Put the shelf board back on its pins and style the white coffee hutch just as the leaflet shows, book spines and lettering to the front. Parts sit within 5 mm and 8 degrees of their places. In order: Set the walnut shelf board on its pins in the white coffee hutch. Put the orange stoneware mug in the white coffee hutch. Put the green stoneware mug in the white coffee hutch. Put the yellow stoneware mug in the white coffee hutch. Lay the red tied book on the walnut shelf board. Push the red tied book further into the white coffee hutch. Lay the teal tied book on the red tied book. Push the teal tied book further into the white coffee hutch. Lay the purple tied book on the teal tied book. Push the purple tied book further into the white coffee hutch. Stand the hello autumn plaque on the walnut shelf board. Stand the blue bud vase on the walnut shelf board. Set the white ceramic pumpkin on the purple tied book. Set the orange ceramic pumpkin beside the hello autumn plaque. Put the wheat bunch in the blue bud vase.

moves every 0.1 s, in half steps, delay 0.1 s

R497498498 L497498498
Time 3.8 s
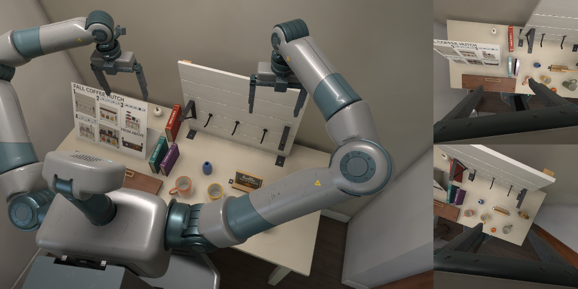C555 R543668395500600500599500487128e569617315 L418682429500600500599500487128e337628407

R497494498 L497496498
R497486498e499486504 L497486498e502490501
R497472498e499474504 L497472498e501476503
R497458498e499458504 L497458498e501462503
R498448496e498450506 L498448496e503454502
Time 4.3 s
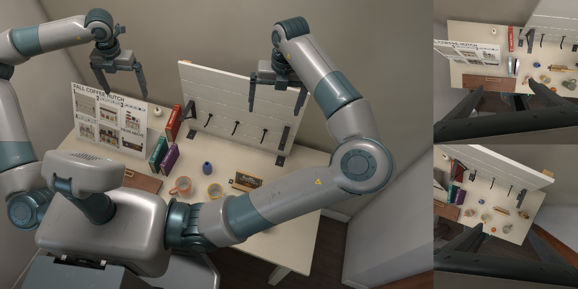C555 R543666395500600500599500487128e569615315 L418680429500600500599500487128e337626407

R498438496e495444504 L498438496e504448501
R497436498e494446505 L498438499e504448501
R497444498e497450505 L498448499e502452501
R498450499e498452506 L497452498e501456503
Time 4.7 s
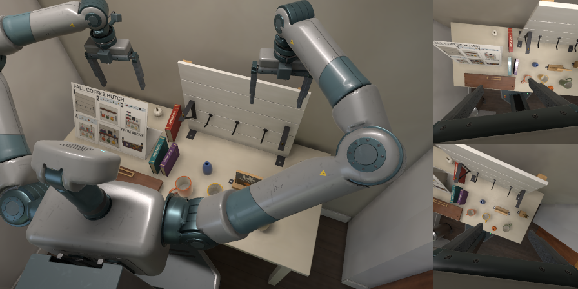C555 R543656395500600500599500487128e569606315 L418669429500600500599500487128e337617407

R498452499e499452504 L497452498e501456503
R497450498e498450506 L497450498e501454503
R497448498e499450504 L497450498e502452501
R498448496e499450504 L497450498e502452501
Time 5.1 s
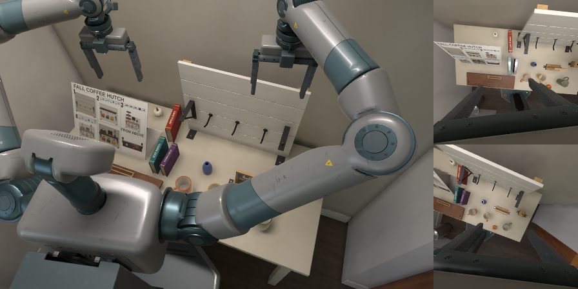C555 R543647395500600500599500487128e569597315 L418661429500600500599500487128e337608407

R498450496e499450504 L497450498e501454503
R497452498e499450504 L497452498e502454504
R497452498e499450504 L497452498e502454504
R497450498e498450506 L497450498e501454503
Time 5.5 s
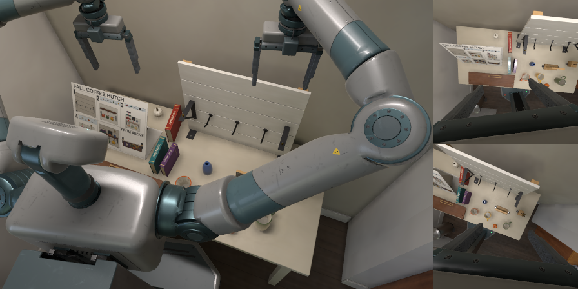C555 R543638395500600500599500487128e569588315 L418651429500600500599500487128e337599407

R497448498e498450506 L497450498e502454501
R497450498e498452506 L498452496e502454501
R497456498e501454506 L498458496e501458503
R498470496e504462505 L498470496e501466506
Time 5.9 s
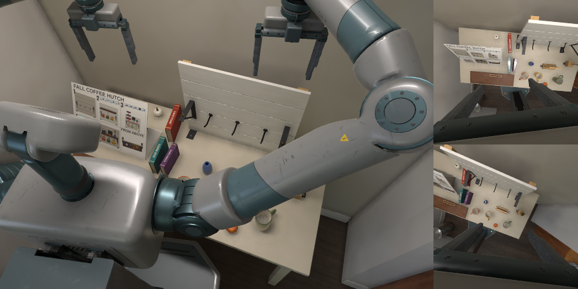C555 R543629395500600500599500487128e569579315 L418643429500600500599500487128e337590407

R498484496
R497494498
hold
hold
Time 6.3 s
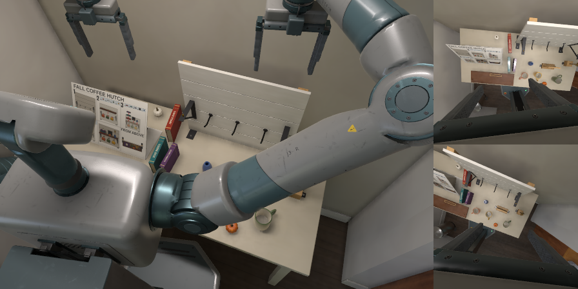C555 R543625395500600500599500487128e569574315 L418639429500600500599500487128e337585407

L497496498
hold
B499499499
B495494493
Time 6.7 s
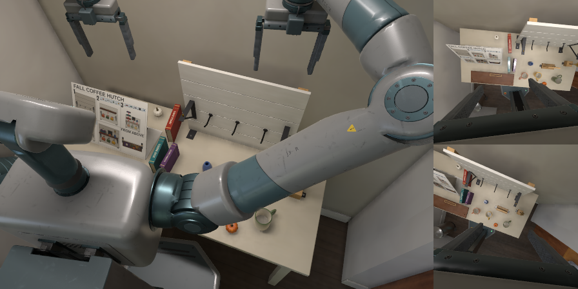C555 R543625395500600500599500487128e569574315 L418639429500600500599500487128e337585407

B486483482
B476472470
B467464460
B463459455
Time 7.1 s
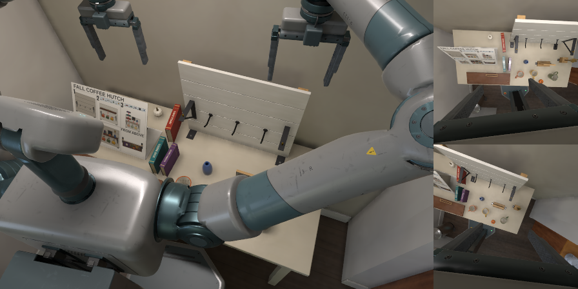C555 R555625380501600499598499481128e576574301 L432640423501600499598499481128e348585405

B463458454
B466462458
B472469465
B481479476
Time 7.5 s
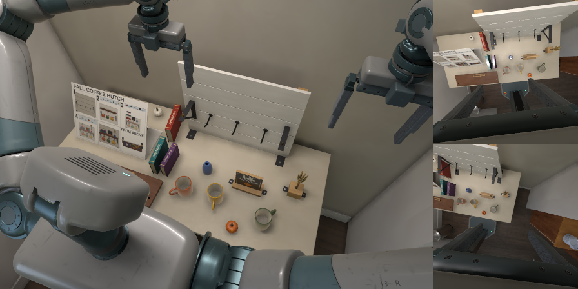C555 R583626339499600501595501467128e590574262 L467638398499600501595501468128e378585396

B492491488
hold
hold
hold
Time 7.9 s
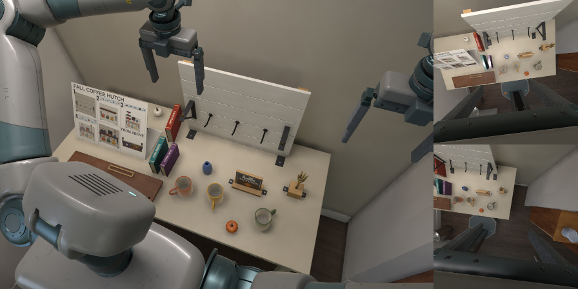C555 R585625333500600500593500464128e592573250 L471639396500600500594500465128e387586393

hold
hold
hold
hold
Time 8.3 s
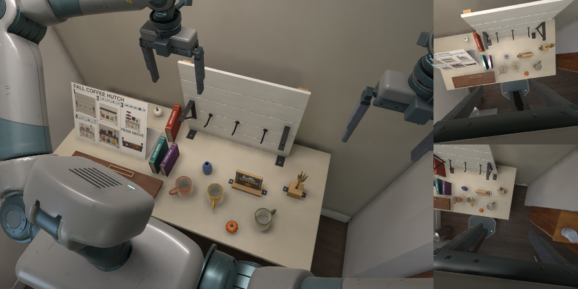C555 R586625332500600500593500464128e593574249 L472639395500600500593500465128e388585393

hold
hold
hold
hold
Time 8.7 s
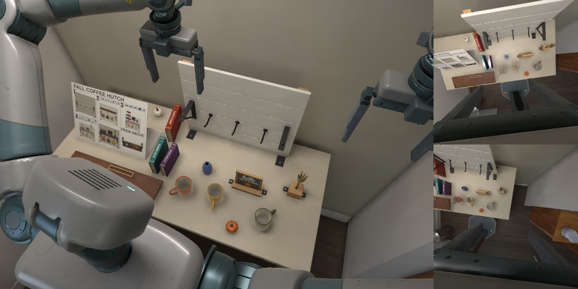C555 R586625333500600500593500465128e593574249 L472639396500600500594500465128e388585393

L502512497498498496460
L506532502494494491460
L513568514488488482460
L520596521484482474460e462578537
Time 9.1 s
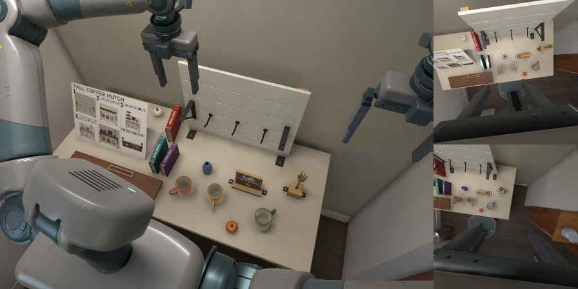C555 R586625332500600500593500464128e593574249 L473643396503600498594496467088e387587394

L523620523478478468460e450598541
R494498501 L525630520473474465471e443608536
L525634513472470463500e437618532
L523634506470466462500e432624524
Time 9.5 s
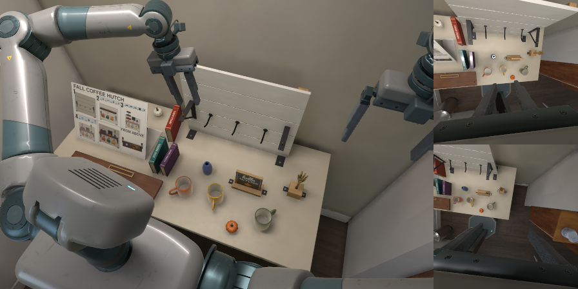C555 R586625333500600500593500464128e593574249 L478665400524596485595474483033e379603401

L520634499470462462500e425628514
L515634496468458461500e423628503
L509630494466454462500e421628491
L501624491465452463500e419622480
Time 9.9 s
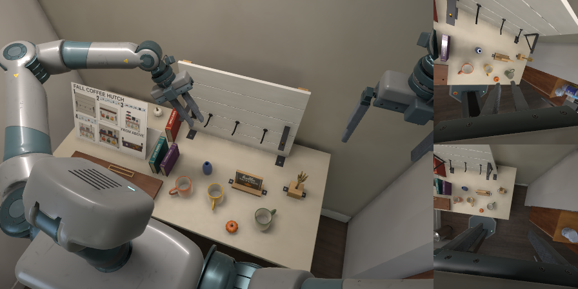C555 R586625333500600500593500464128e593574249 L482690400550583476587452513029e366626404

Re497500508 L492616487465450463500e418618470
L484608484463446465500e421610460
L475598483462444467500e419598452
L467592484461444468500e427588447
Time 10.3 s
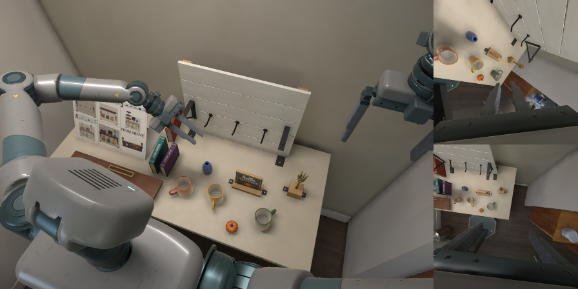C555 R586625333500600500593500464128e593574249 L481712399574564479564443551029e351647399

L457584485462444471500
L450576488463444472500
L445564489467448477500
L445554489469454478500
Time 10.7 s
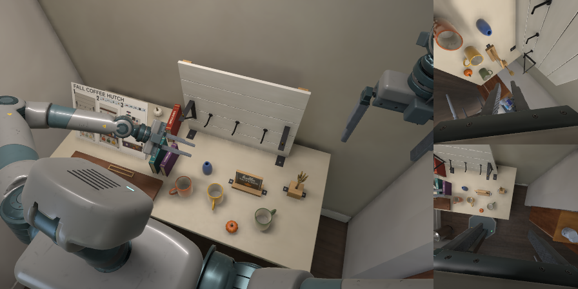C555 R585625333500600500593500464128e593574249 L473727396589546494531451582029e337661389

L446544490472458481500
L445540491474460482500
L442534492477462484500
L442532492479464485500
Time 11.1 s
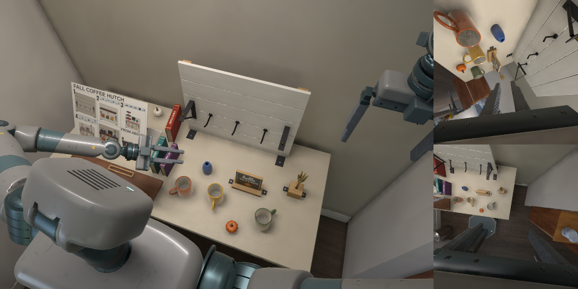C555 R585625333500600500593500464128e593574249 L463736395593536511502465594029e326673376

L432534489475460483500e459526433
L419538488472456481500
L401538488467450477500
L387538485467446474500
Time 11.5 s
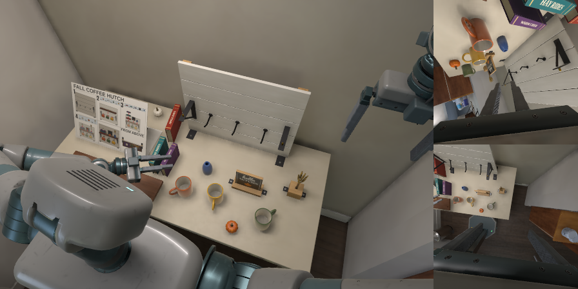C555 R585625333500600500593500464128e593574250 L450743394591530530474482595029e318679363

L376538482466444472500
L367536478466444469500
L363532476466446464500
L360530474468446461500
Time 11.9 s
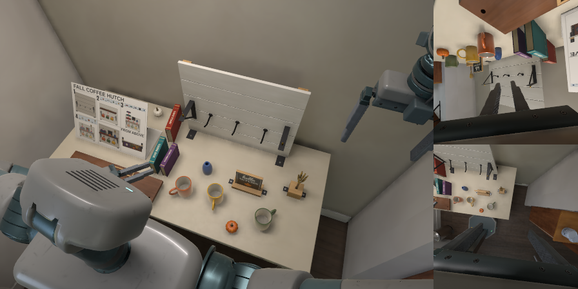C555 R585625333500600500593500464128e593574250 L426750391580524555442511581029e310677352

L361530469471450458500
L360530467473452455500
L365532463474456450500
L372536460474460446500e500528478
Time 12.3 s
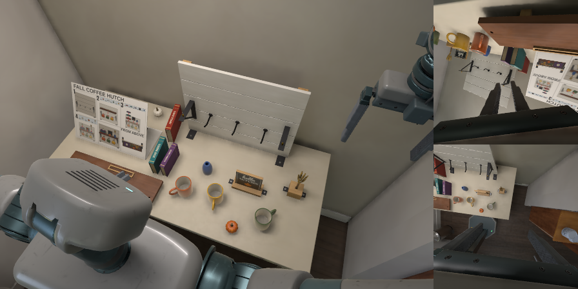C555 R585625333500600500593500464128e593574250 L400755386566517574428542555029e306676345

L382542460475464441500
L392548459476468440500
L402560459477472435500
L410568457478476434500
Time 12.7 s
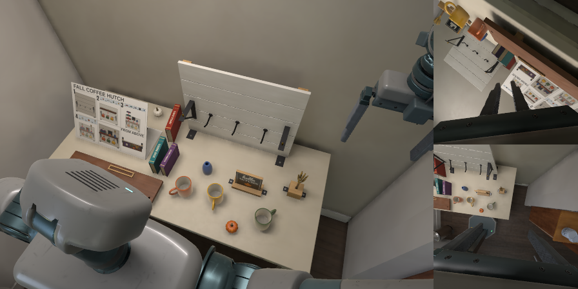C555 R585625333500600500593500464128e593574250 L379763379553508584441575530029e307682341

L419580459478478434500
L428590460478478434500
L439594468477480438500
L450594480480480445500
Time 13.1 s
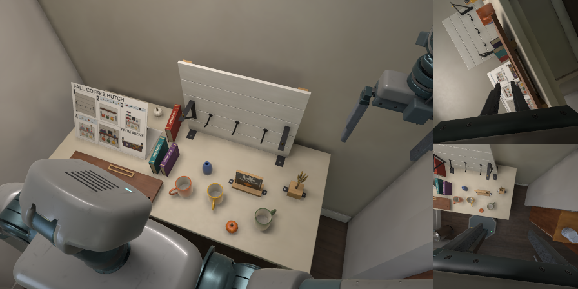C555 R585625333500600500593500464128e593574250 L364778371543500590475596512029e311697333

L469576506482484459500
L493552534489488473500
L508528549492494487500
L514512543e511506522
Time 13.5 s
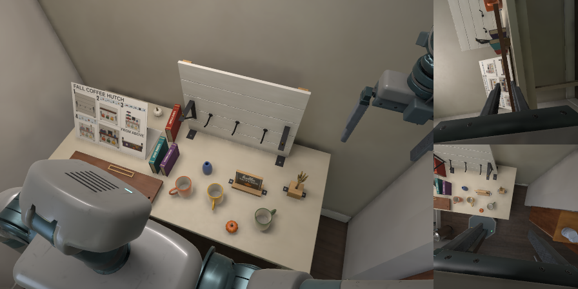C555 R585625333500600500593500464128e593574250 L359790373536499593499600502029e318709328

L510504528
L505500513
hold
hold
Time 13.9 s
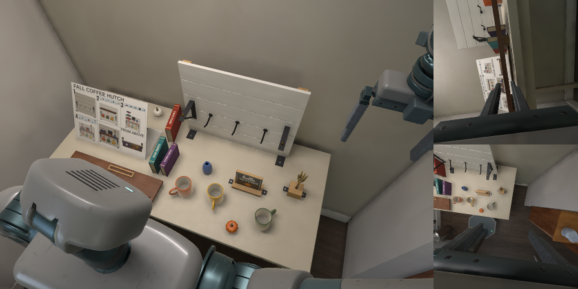C555 R585625333500600500593500464128e593574250 L361791378535500594500600500029e320710331

hold
L500498500
L505498511
L510498524503498499500
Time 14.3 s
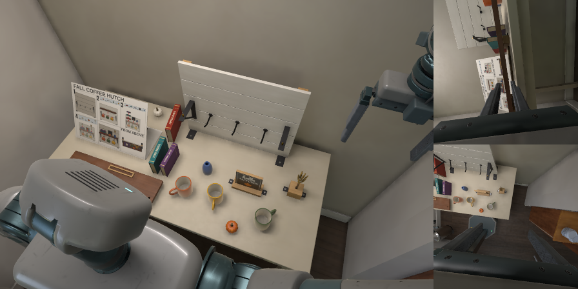C555 R585625333500600500593500464128e593574250 L361791378535500594500600500029e320710331

L516498540
L519498550
L518496549500500500500
L516498543
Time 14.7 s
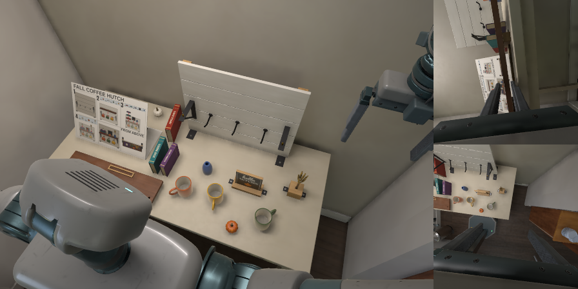C555 R585625333500600500593500464128e593574250 L364791386535499594500600501029e321710333

L514498539
L512498535
L510498528
L508498520
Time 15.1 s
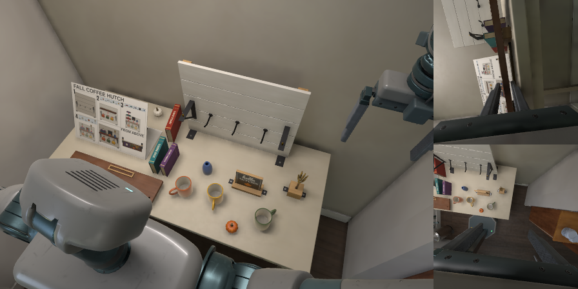C555 R585625333500600500593500464128e593574250 L366791393535499594500600501029e322710336

L505498511
hold
hold
hold
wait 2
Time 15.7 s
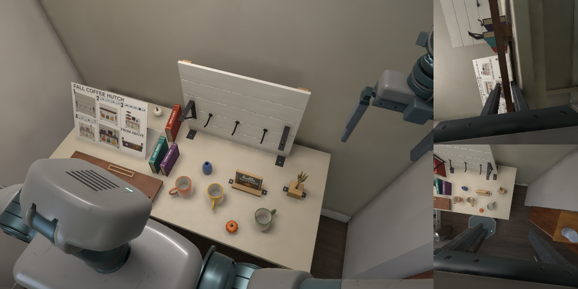C555 R585625333500600500593500464128e593574250 L367791395535499594500600501029e322710337

L499498497
hold
hold
L499498497500500500471
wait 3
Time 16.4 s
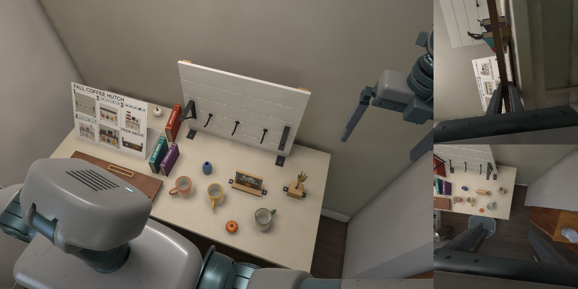C555 R585625333500600500593500464128e593574250 L367791395535500594500600500016e322710337

L501488498
L501480498
L502464497
L505444496
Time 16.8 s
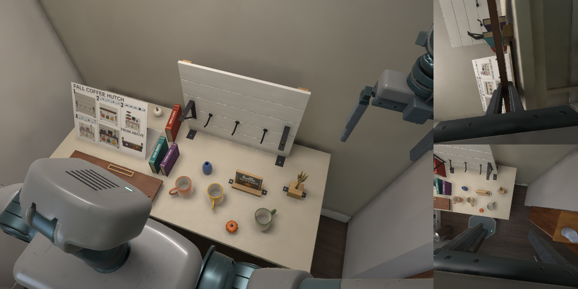C555 R585625333500600500593500464128e593574250 L367790395535501594499600499016e321708337

L519420494508504498500
L541402490510508500500e472448520
L568396486512510501500
L593398489510510500500
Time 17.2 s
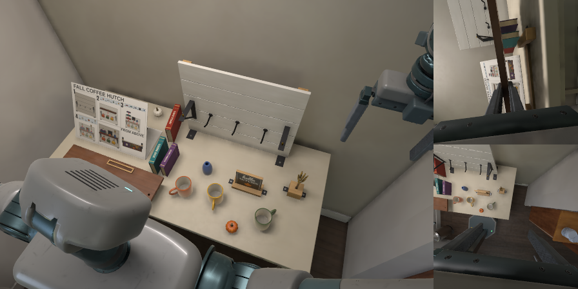C555 R585625333500600500593500464128e593574250 L372776394537499593499600502016e316700339

L612406492511510498500
L623412498511508498500
L629420504511508498500
L632428509e527528524
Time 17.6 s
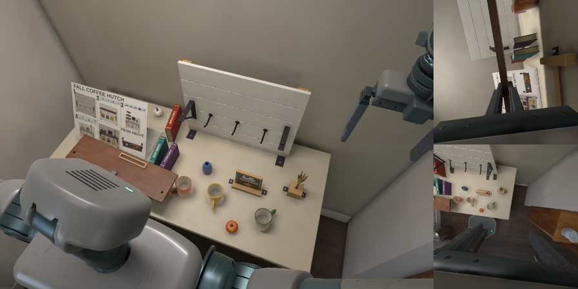C555 R585625333500600500593500464128e593574250 L392760393542495591498600506016e314695342

L635436513507506497500e537538528
L638440515e547548527
L638444518e555556526
L639446521504502498500e566564528
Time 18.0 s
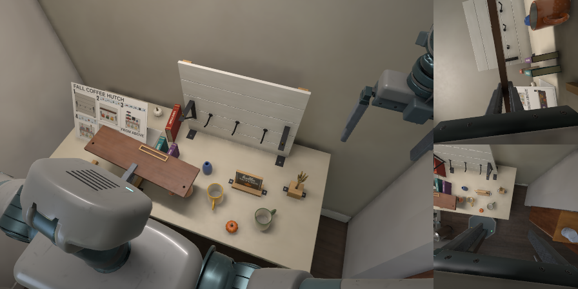C555 R585625333500600500593500464128e593574250 L417749395544494590498600508016e320701346

L638448522e573568531
L639450523e584568534
L640454526e597568535
L640456529e606566537
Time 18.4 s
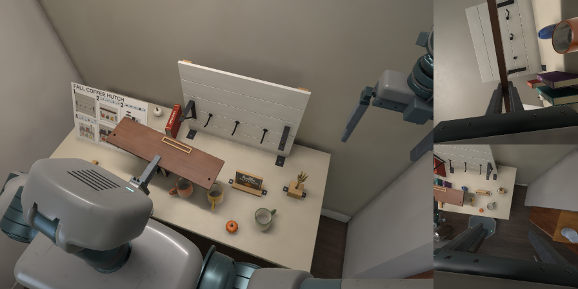C555 R586625333500600500593500464128e593574250 L442740400544494590497600509016e332713352

L638460532502500497500e615562538
L637462534501500496500e624556539
L638464537501498496500e631548539
L637464541498498496500e636540538
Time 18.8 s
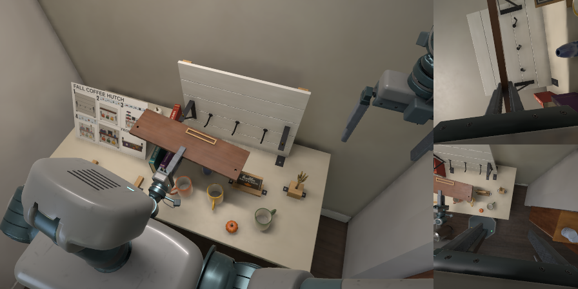C555 R586625333500600500593500464128e593574250 L468734406543494590498600508016e353724358

L635468544498496496500e640532536
L633470550498494496500e643522533
L626476558496492495500e641512532
L614480567493492495500
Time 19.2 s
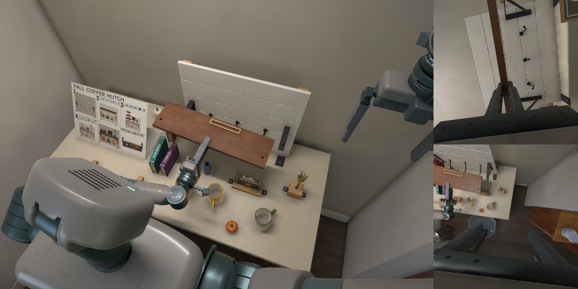C555 R586625333500600500593500464128e593574249 L493729414540496592498600505016e378731364

L593492566493492495500
L567500565497494498500
L541508553499496497500
L520508538
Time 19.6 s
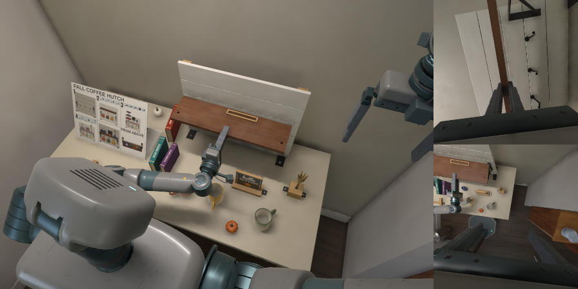C555 R586625333500600500593500464128e593574249 L509729426535500594499600500016e399731368

L507504522
hold
hold
hold
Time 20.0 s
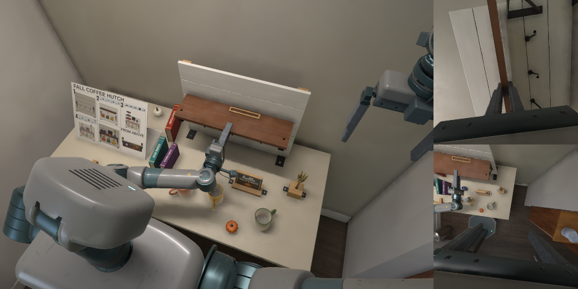C555 R586625333500600500593500465128e593574249 L511730430535500594500600500016e403730369

L497496498
hold
hold
L494494498
hold
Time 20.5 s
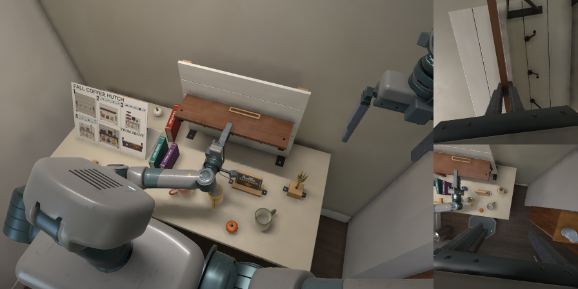C555 R586625333500600500593500464128e593574249 L511730430535500594500600500016e403730369

hold
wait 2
L497498501
L499502502504500498500e505496506
L499504504
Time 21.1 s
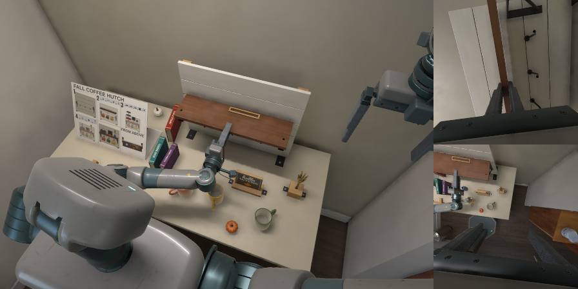C555 R586625333500600500593500464128e593574249 L511730430535500594500600500016e402730369

L501504506
L501506503
L499508502
L498508499
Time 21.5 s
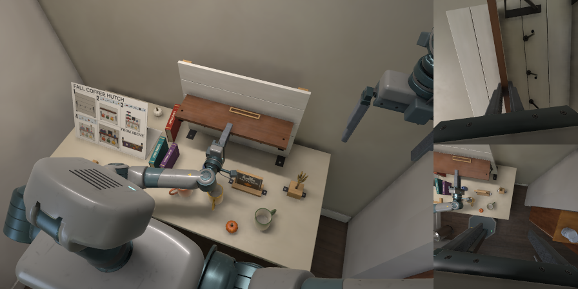C555 R586625333500600500593500464128e593574249 L512732431535499594500600500016e403730370

L497506498
L497506498
L497508498
L498508499
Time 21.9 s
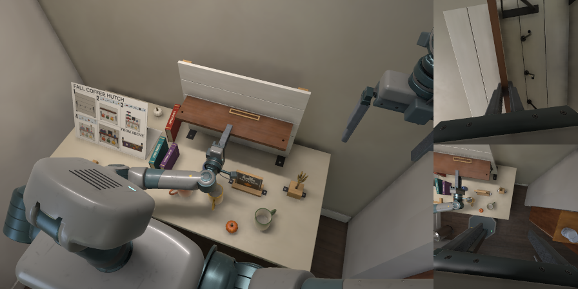C555 R586625333500600500593500464128e593574249 L512734431535499594500600501016e403730369

L498512499
L498506499
L497506501
L497502501
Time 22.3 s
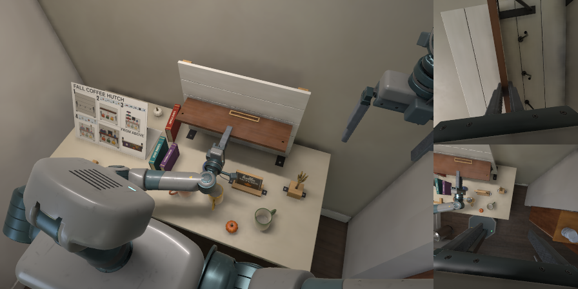C555 R586625333500600500593500464128e593574249 L512737431535499594500600500016e403731368

hold
hold
hold
L497496501
hold
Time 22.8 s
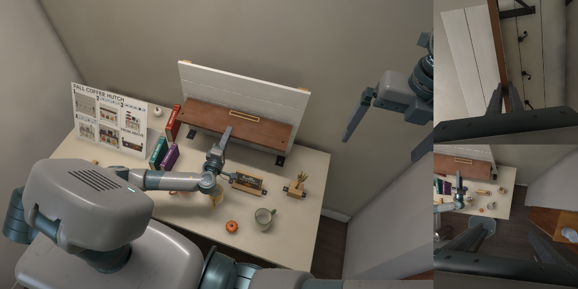C555 R586625333500600500593500464128e593574249 L512737431535499594500600501016e403731368

hold
hold
L497498501500500500514
hold
